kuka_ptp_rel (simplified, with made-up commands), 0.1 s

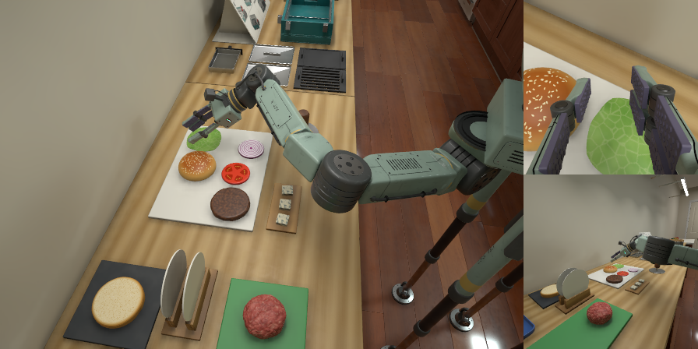R joints -52 104 89 98 130 80 -96, 913 120 81, 69 43 -58, 62 -77 17, 41. Torso joints 566. Base. Camera 422 703 729, 29 -60 -75, -91 -42 -1

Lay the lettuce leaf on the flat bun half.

PTP_REL {A1 1.47, A2 -0.25, A3 0.09, A4 0.06, A5 0.66, A6 -0.41, A7 -0.16}
